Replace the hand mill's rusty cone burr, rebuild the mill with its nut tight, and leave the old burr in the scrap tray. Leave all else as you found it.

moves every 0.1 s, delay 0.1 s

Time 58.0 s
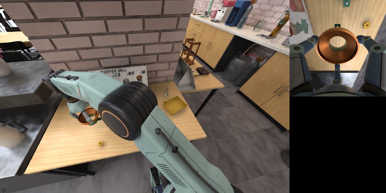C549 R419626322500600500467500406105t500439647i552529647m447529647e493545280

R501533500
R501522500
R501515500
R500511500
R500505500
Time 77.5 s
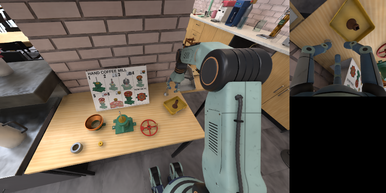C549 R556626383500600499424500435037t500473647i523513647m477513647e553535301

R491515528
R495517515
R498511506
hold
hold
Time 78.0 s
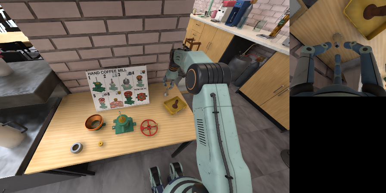C549 R551632397500600499424500435037t500473647i523513647m477513647e552549312

hold
R498506501
R497514503
R497520502
R499522501
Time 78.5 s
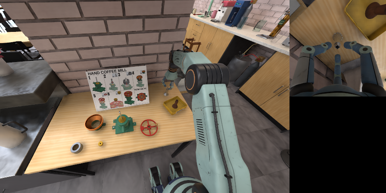C549 R551635397500600500424500435037t500473647i523513647m477513647e551550313

R500519500
R500514500
R500508500
hold
hold
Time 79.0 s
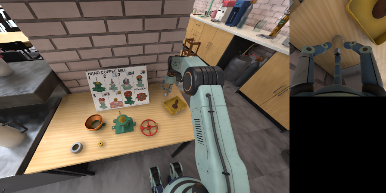C549 R550643398500600500424500435037t500473647i523513647m477513647e551553315

hold
R500501500501499500500t500512500i490494500m510494500
R500502500
Rt500504499i497498499m503499499
Rt500505498i493496497m507496497
Rt500508496i489494494m511494494
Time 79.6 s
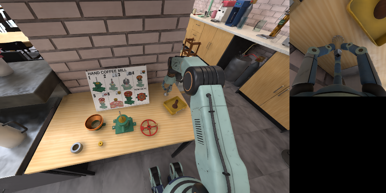C549 R550644398500600501425500434020t500483647i516509647m484509647e551553315

Rt500511496i486493494m514492494
Rt500508497i490494495m511494495
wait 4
R500498500
R500492500
R500483500
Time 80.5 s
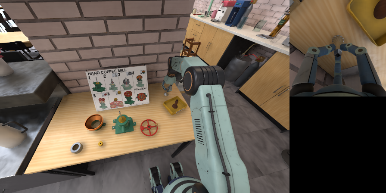C549 R550644398500600501425500434016t500484646i514507645m486508646e551553315

R500470500
R500459499t500509496i489494495m511493494
R500453499t500510495i488493494m513492493
R499450498t500511495i486492493m514491492
R496450495t500512494i485492491m515491491
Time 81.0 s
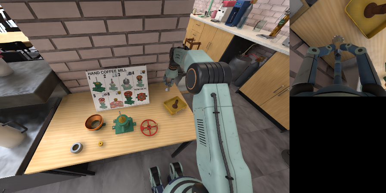C549 R550627398500600501425501434015t500485646i514507646m486508646e551547311

R491451492499501500500
R484454486
R478460480500502500500
R473468475500503500500
R468476470499503500500
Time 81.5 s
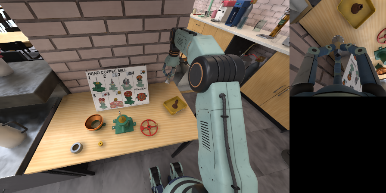C549 R544602392500600501423501436015t500485646i513507645m486508646e549538304

R464486467499503501500
R462493466500503501500
R462497466500503500500
R461498465499503500500
R463499467499503501500
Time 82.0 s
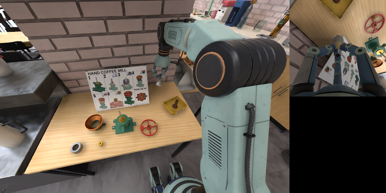C549 R522594372500600501419501441015t500485646i513507645m486508646e542522286

R463500466499503501500i487491492
R462499466499503500500
R461499465499503500500
R461500465500503501500
R463500466500503501500
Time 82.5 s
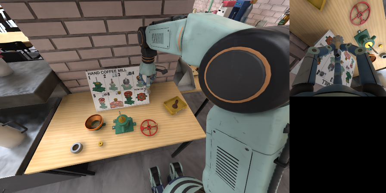C549 R502594353501600501416501446015t500485646i513507645m486508646e539516274

R463499466499503501500
R462499466499503500500
R462500467499503500500
R462500466499503501500
R464499467499503501500
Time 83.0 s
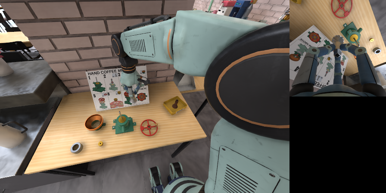C549 R481595335501600501413501451015t500485646i513507645m487508646e535514268

R466500469
R475504477500502501500
R484507486
R492505493
R497502498499500500500
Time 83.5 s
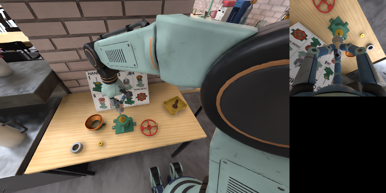C549 R467596322500600501411500454015t500485646i513507645m487508646e532514266

R500500500
hold
hold
R500504501
R499508502
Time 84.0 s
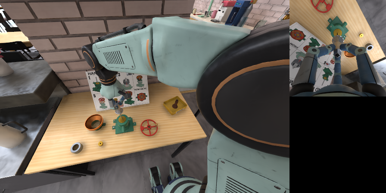C549 R467597322500600500411500454015t500485646i513507645m487508646e532514267

R499511502
R500512501
R500516500
R500522500
R500526500
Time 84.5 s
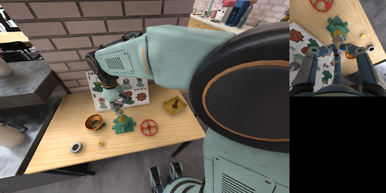C549 R466605322500600500411500454015t500485646i513507645m487508646e529516269

R500527500
R500526500
R500523500
R499517500
R500512500
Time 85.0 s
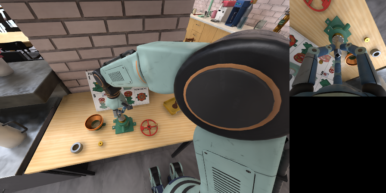C549 R467618322500600500411500454015t500485646i514507646m487508646e527518271

R500507500i486492492m514490492
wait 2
R500501500t500506497i492496496m507495496
Rt500501500i500499500m501500500
R500500500t500498500i502501500m498501500
R500498500t500496500i503502500m497502500
R500489500t500489500i509505500m491505500
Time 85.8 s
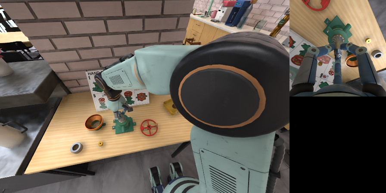C549 R466620322500600500411500454019t500483646i516508646m485509646e526518272

R499477499t500477500i520512500m480511500
R492468495t500478500i519512500m480511500
R482465489500499500500t500486500i513509500m486508500
R469477482500497500500
R458491477500495500500
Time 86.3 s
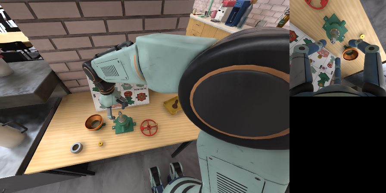C549 R461606319500600501412500453067t500458646i536521646m464520646e527517269

R453499474499495500500
R453501474499495500500
R453501473500495500500
R453500473500495501500
R454500474500495501500
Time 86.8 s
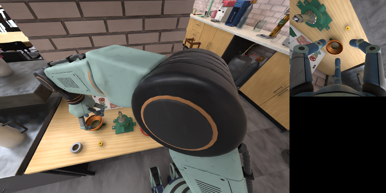C549 R436606305501600501417501445069t500458646i537522646m463521646e514522268

R453502474500495501500
R455507475499495501500
R456513475499495501500
R462524479500496501500
R467535482500496501500
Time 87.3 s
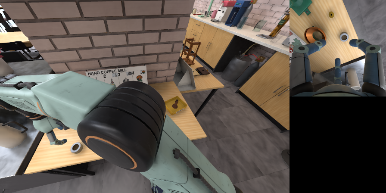C549 R411610291500600500422500437069t500458646i537522646m463521646e495533265

R477544488
R487549493500499500500
R495551498
R498550500
R500538501
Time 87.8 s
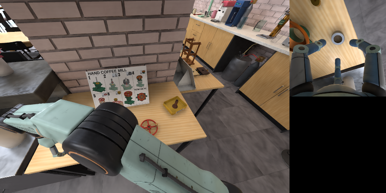C549 R403635286501600500424501435069t500458646i537522646m463521646e483546265

R500526500
R500513500
R500504500
hold
hold
R500509500
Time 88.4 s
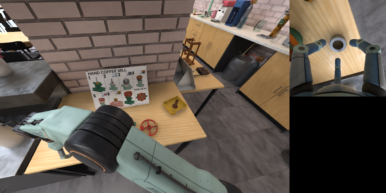C549 R402645286500600500424500435069t500458646i537522646m463521646e481550266

R500517499
R500520500
R499516500
R500510500
R500503500
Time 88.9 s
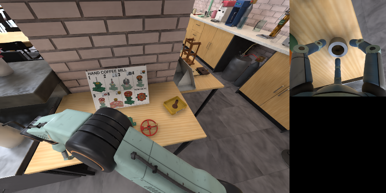C549 R402652286500600500424500435069t500458646i537522646m463521646e479553267

hold
hold
R500501500500499501500t500506500i496497500m505497500
Rt500512500i490494500m510494500
R500501500500500500500t500512500m510494500
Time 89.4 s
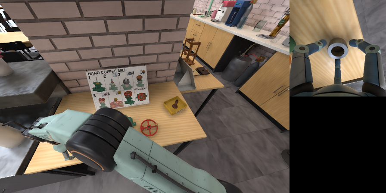C549 R402653286499600500425500434064t500461646i535520646m465520646e479553267

Rt500512500i490494500m510494500
Rt500502499i498499499m502499499
Rt500507497i492495497m508495497
Rt500512495i485491494m515491494
Rt500514495i484491494m516490494
Rt500513496m516491494
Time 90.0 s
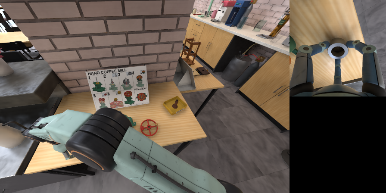C549 R402653286500600500425500434050t500468646i529517646m471517646e479553267

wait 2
R500499500
R500492500
R500482500
R500467500
R500455500
R501448500
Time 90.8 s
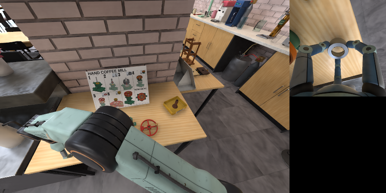C549 R402646286500600500425500434050t500468646i529517646m471517646e481550266

R503447501
R507448504
R513450507
R522454512
R531460517
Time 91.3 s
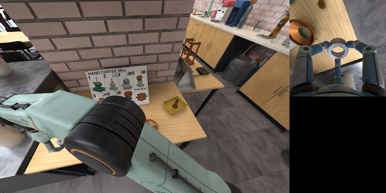C549 R405618288499600500424500434050t500468646i529517646m471517646e488540265

R538470522
R542481524
R545489525
R546495526
R547498526
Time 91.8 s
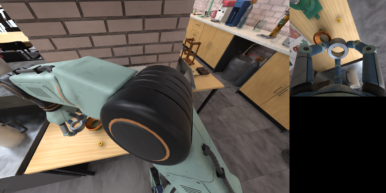C549 R426604300499600500425499434050t500468646i529517646m471517646e506526267

R547499526
R546500526
R547500526
R544499525
R542500524
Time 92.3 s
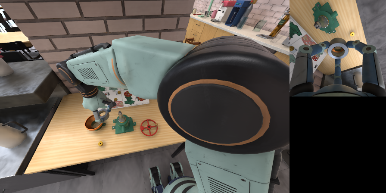C549 R451604314499600500425499434050t500468646i529517646m471517646e523518268

R531504518
R521507512
R510505505
hold
hold
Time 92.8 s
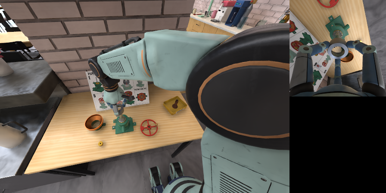C549 R467606322499600500424499434050t500468646i529517646m471517646e530516269

hold
hold
R500508500
R499518501
R499528501
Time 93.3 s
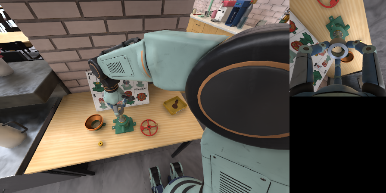C549 R467608322499600500425500434050t500468646i529517646m471517646e529516269

R500534500
R500535500
R500530500501500500500
R500522500
R500515500
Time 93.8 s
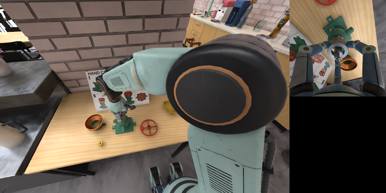C549 R466625322500600500425500434050t500468646i529517646m471517646e525520273

R500511500
R500510500
R501506500
hold
R500502500500500500500
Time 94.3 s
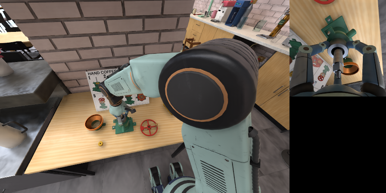C549 R466631322500600500425500434050t500468646i529517645m471517646e523521275

hold
Rt500509497i488493496m512493496
Rt500503499i496498499m504498499
Rt500499500i501501500m499501500
R499500501t500497500i502502500m497502500
R499498501t500495500i504502500m496502500
R500490500t500482500i515509500m486508500
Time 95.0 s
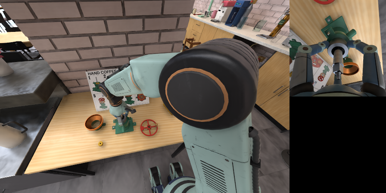C549 R466631322500600500425500434056t500465646i532518646m469518646e523521275

R501479500t500473500i526515499m477513500
R501467499t500469500i528516500m472516500
R499458499i518510500
R493456499500497500500
R484459500500493500500
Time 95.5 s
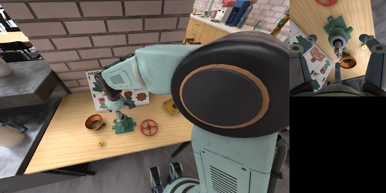C549 R466615322500600501425500434125t500430647i562535647m440535647e528517270

R472475500499489499500t500499500
R461491500499485499500
R456499500500483500500
R456501500500483500500
R457503499500483500500
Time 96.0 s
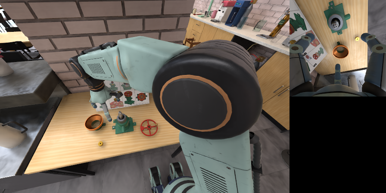C549 R450605322500600500441500419128t500428647i562536647m438536646e519522273

R458506500500483501500
R457513500500483501500
R460522500500484501500
R467532500501487501500
R474540500501490501500
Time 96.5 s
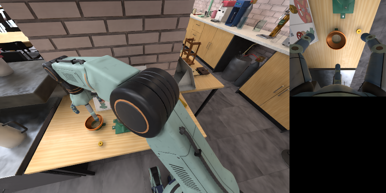C549 R425613322501600500472500404128t500428647i562536647m438536646e498539278

R485543500500494501500
R493543501
R498535501
R499524500501500500500
R500513499
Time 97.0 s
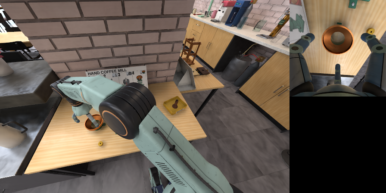C549 R419633322500600500479500402128t500428647i563536647m438536646e492547281

hold
R500499500500500501500
hold
R500501501
R500508501
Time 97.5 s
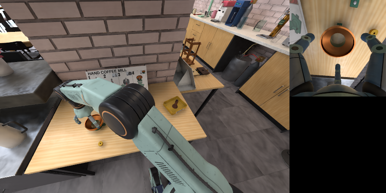C549 R419636322500600500479500402128t500428647i563536647m438536646e492547281

R500515500
R500517500
R500515500
R500509500
hold
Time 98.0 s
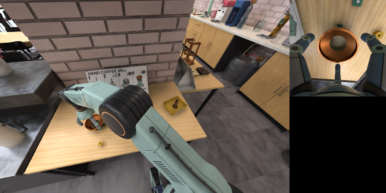C549 R419643322500600500479500402128t500428647i563536647m438536646e491550282

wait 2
R500500500
Rt500513500i489494500m511493500
R501501500
R501502500i490494500m511494500
Rt500501500i497498500m501499500
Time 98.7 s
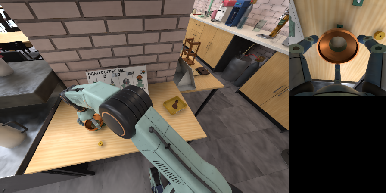C549 R419644322500600500479500402108t500439647i553531646m446531646e491550282

Rt500499501i492496501m510494501
Rt500507501i484491500m519489500
Rt500514501i478487499m526486499
Rm524487499
Ri478489499
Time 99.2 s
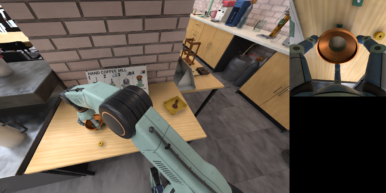C549 R420644322500600500479500402105t500438647i552529647m447530646e491550282

hold
Ri478490499
hold
R500496500
R500488500
R499475500
R500461500
R501451499m523486499
